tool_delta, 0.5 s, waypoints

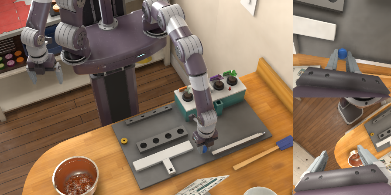R -444 1148 1051, 0 100 0, 100 0 -4, 94. L 176 1468 915, 1 100 -1, 92 0 40, 28. Base. Camera 1519, -4 77 64, 100 5 0

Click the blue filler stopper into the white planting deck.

R501500500500500500500 L595539441500501500490
